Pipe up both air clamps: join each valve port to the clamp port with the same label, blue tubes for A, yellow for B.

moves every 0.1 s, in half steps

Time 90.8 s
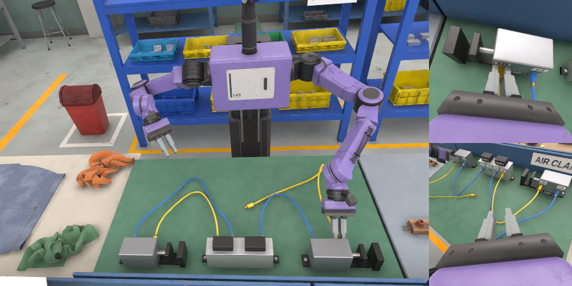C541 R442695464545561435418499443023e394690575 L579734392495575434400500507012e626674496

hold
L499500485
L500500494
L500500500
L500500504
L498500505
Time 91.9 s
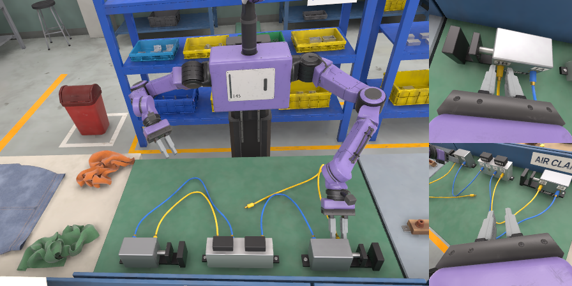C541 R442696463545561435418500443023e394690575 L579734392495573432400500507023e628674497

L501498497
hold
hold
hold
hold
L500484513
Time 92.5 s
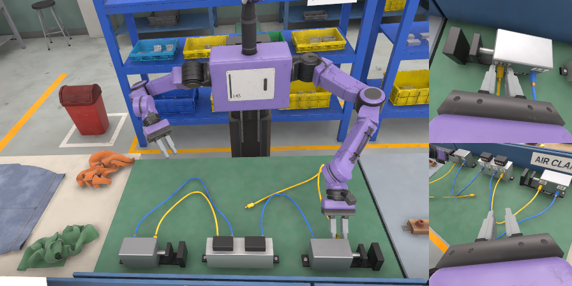C541 R442695463545561435418500443023e394690575 L579734392495573432400500507023e628674497

L498466529
L483450553500504500500e536480527
L466446575500508500500e536480529
L446452584500520500500e535484530
L432464583498532501500
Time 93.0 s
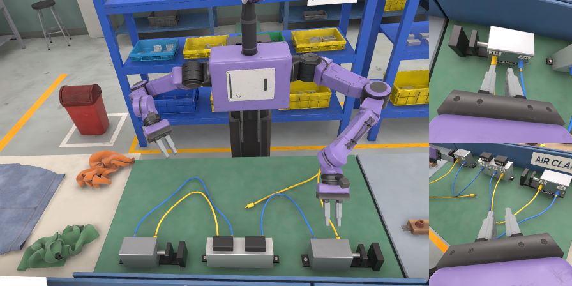C541 R442695463545561435418500443023e394690575 L576726401493573432400500510023e634670502

L426478576498542501500
L423484573498546501500
L419488575498548501500
L415490576498548501500
L413494577498546501500
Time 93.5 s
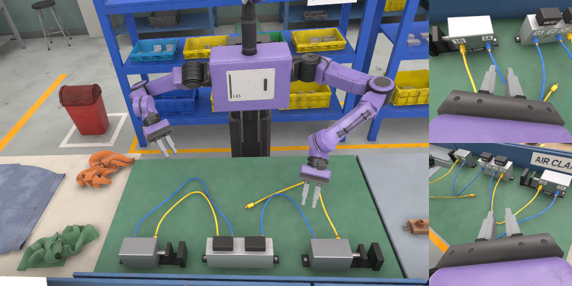C541 R442695463545561435418500443023e394690575 L557721419470572437410500543023e638669506

L415496576499546503500
L416498574499546503500
L419498570497546503503
L422502565497548503500e490508491
L428506559499546503500e490510489
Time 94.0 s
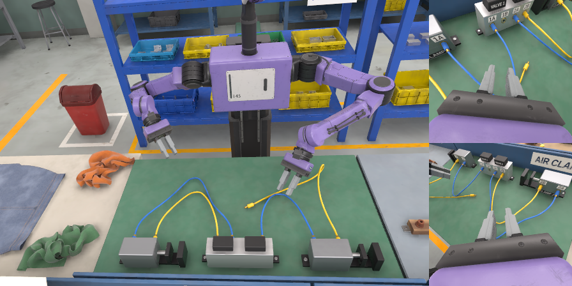C541 R442695463545561435418500443023e394690575 L539720435450570449429501571026e638669506

L435510550499546503500
L441514541500546504500
L444524533500544504500
L445536525499538503500
L455542512499526503500
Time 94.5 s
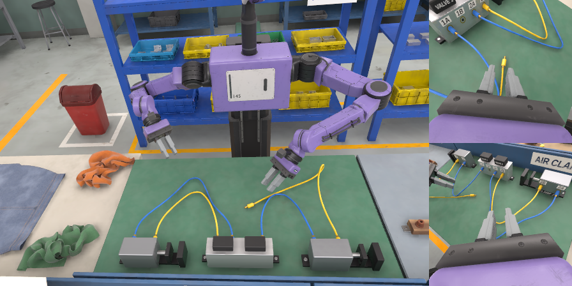C541 R442695463545561435418500443023e394690574 L526725444434569468456500590026e634671502

L467542502
L482528498
hold
hold
hold
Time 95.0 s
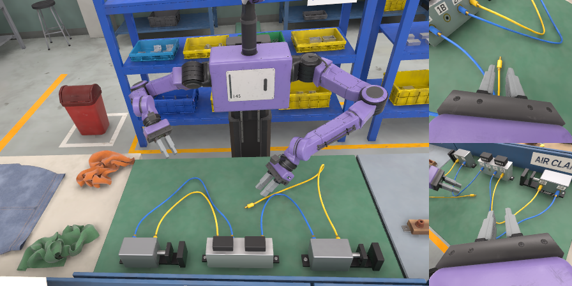C541 R442695463545561435418500443023e394690574 L522730444432568472462500592026e630674499

L488510496
L475522490
L463536486499498498500
L460542483499496498500
L463544486
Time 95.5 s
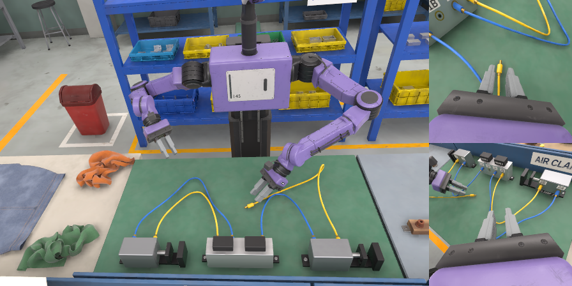C541 R442696463545561435418500443023e394690574 L515736441433568471461500592026e625676495

L472542489500496500500
L482536492
L489530493
L492520496
hold
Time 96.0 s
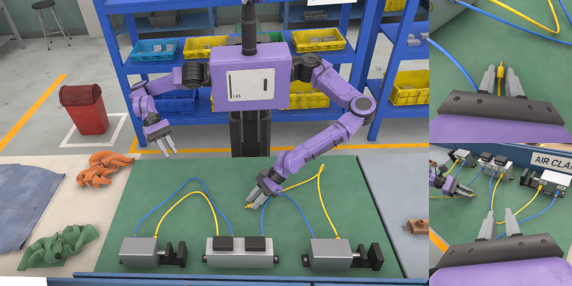C541 R442695463545561435418500443023e394690574 L512743440433568470459500591026e620680493

hold
L501500502500500500474
hold
hold
hold
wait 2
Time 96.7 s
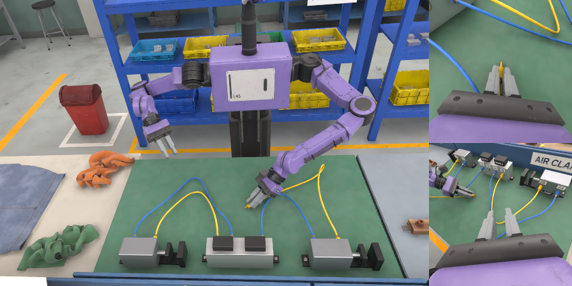C541 R442695463545561435418500443023e394690574 L512743440433568470459500591012e620680493

L500480500
L501458497
L498428490500494500500
L496416482500486500500
L492426473500474500500
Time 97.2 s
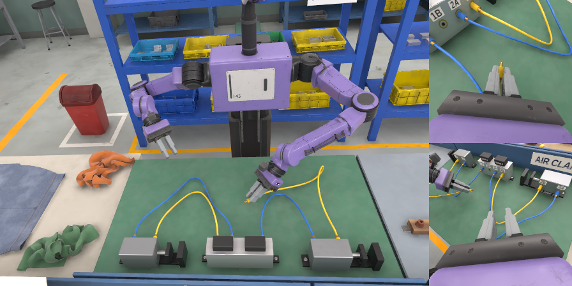C541 R442695463545561435418500443023e394690574 L512733438434568468457500590012e621676492

L492448467500464500500e486490490
L492468460500458500500
L493478458498456501500
L492486454498454501500
L491490452498454501500
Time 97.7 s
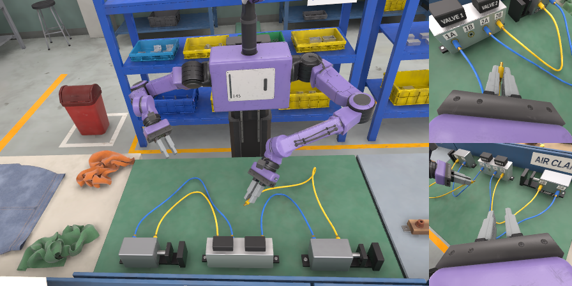C541 R442695463545561435418500443023e394690575 L510725429448568448430500571012e616675489

L490492450498454501500
L491494448498454501500
L491498448498454501500
L492500450500454500500
L493504452500454500500
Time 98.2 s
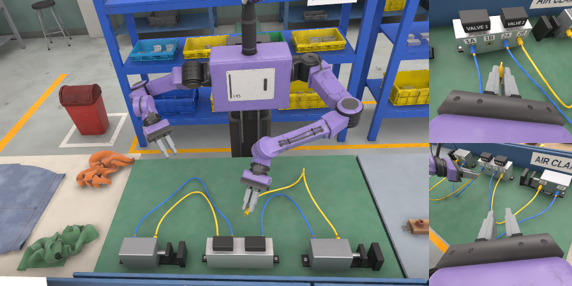C541 R442695463545561435418500443023e394690575 L508725419466568435411500546012e604675485

L493506453500456500500
L495510457500456500500
L497514458500456500500
L496524455499460498500
L496534450497466499500
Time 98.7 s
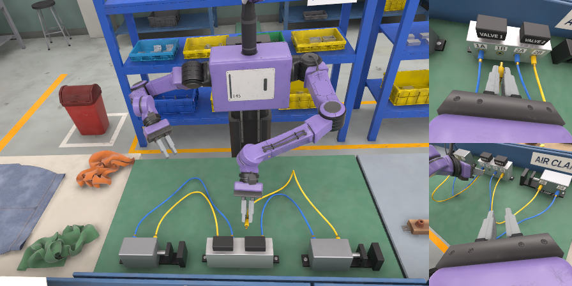C541 R442695463545561435418500443023e394690575 L507728408491568427401500512012e589676482

L496538455498478501500
L498538465
L501524478500498500500
hold
hold
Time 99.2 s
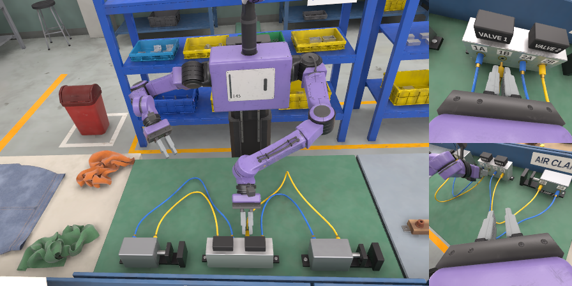C541 R442695463545561435418500443023e394690575 L507734402496567426400500506012e581679482

hold
L499500496
L498500490500498500500
L498500484
L499500479
L500500477
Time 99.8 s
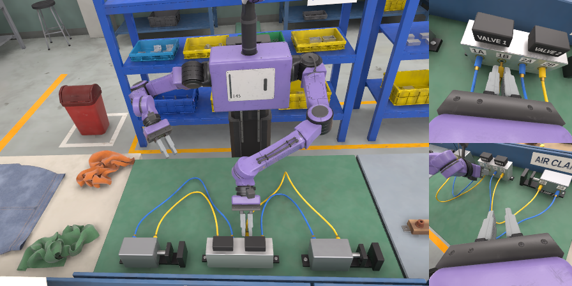C541 R442695463545561435418500443023e394690575 L506734399497567426400500505012e579679482

L498500477
L498500477
L498500473
L500500470
L499500468
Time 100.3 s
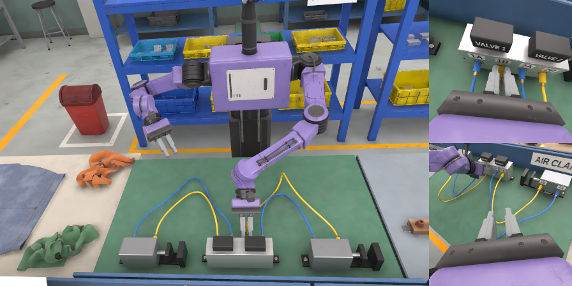C541 R442695464545561435418499443023e394690575 L506734397497569427400500504012e575680483

L498500467
L500502470
hold
hold
hold
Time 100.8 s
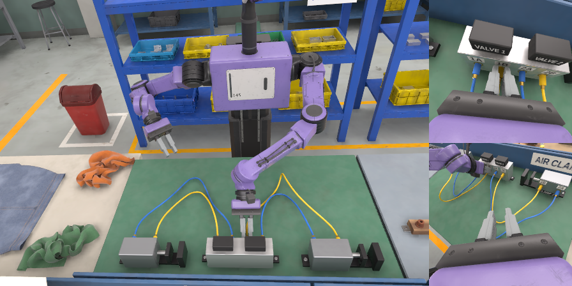C541 R442695464545561435418499443023e394690575 L506734396497569428400500504012e574680483

L498500484
L500500494
L501500502
L500502506
L501502508
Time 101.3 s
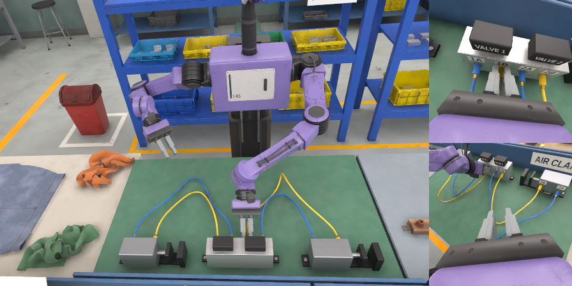C541 R442696463545561435418500443023e394690574 L506734396497568427400500505012e576680483

hold
hold
hold
L501500504503500501511
L501500502
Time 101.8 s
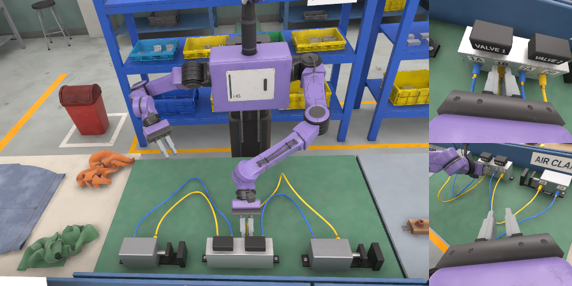C541 R442696463545561435418500443023e394690574 L506734396496567426400500505015e577680483

L501498497
hold
hold
hold
hold
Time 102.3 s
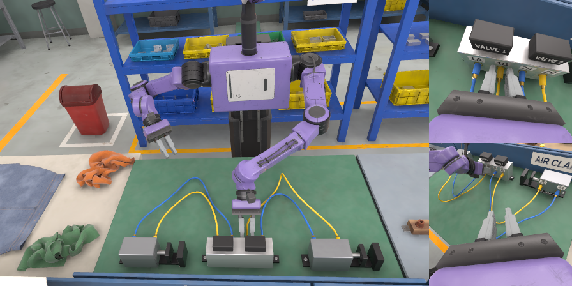C541 R442696463545561435418500443023e394690575 L506734396496568426400500505023e576680483

L500486513
L502468527e524490495
L502444546e540472492
L505426560497500499500e548458491
L506412568496500500500e548446491
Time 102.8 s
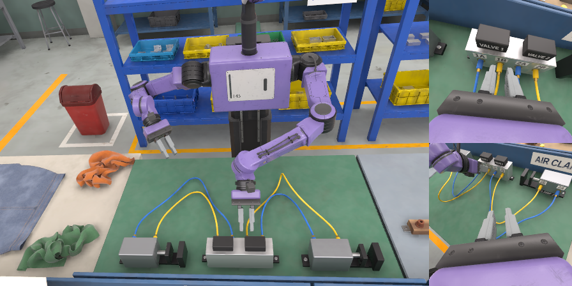C541 R442696463545561435418500443023e394690575 L506726402496567426400500505023e582676482

L506406573496500500500e545442494
L505406571496500500500
L505414564496500500500
L504430552
L503450537
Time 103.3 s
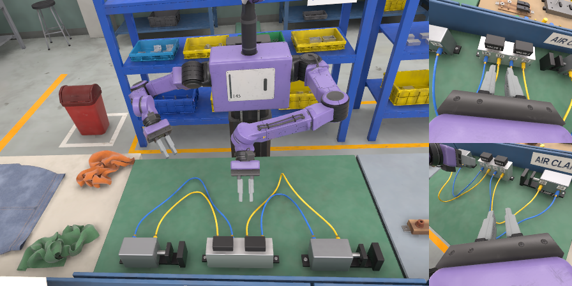C541 R442695463545561435418500443023e394690575 L507707417496564424400500506023e590664481

L501472521
hold
hold
hold
hold
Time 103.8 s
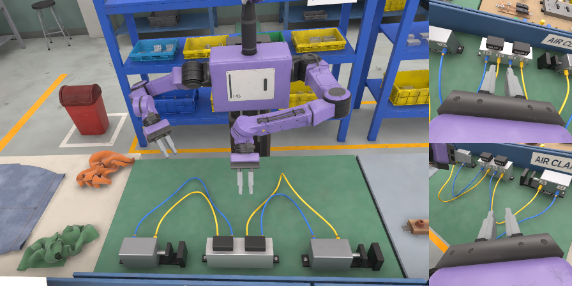C541 R442696463545561435418500443023e394690575 L507704419496564424400500505023e591662481

hold
hold
hold
hold
hold
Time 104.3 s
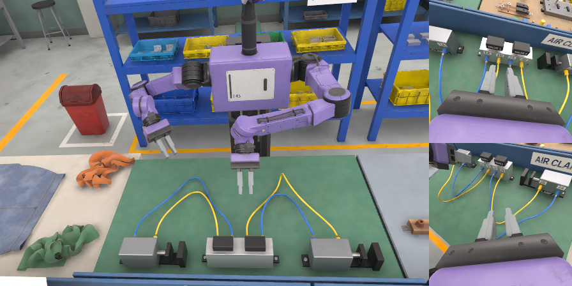C541 R442696463545561435418500443023e394690575 L507704419496565424400500505023e591662481

done
